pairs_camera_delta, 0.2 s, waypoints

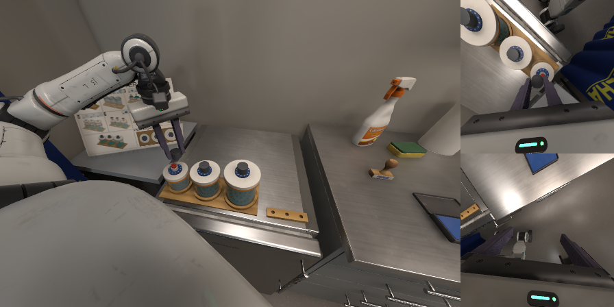R 442 191 138, 0 74 67, 69 49 -54, 128. L -171 -5 476, 1 74 67, -79 41 -44, 32. Base. Head 40 42. Camera 479, 0 -74 -67

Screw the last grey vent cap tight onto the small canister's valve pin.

R: position x=+0 y=+0 z=+0 rotation rx=+0.0 ry=+0.1 rz=-0.1 | L: position x=-14 y=+23 z=+13 rotation rx=-0.5 ry=-9.6 rz=-8.0 grip=-10 | base forward=+0 left=+0 turn_left=+0.0 | head pan=-0.1 tilt=+0.0
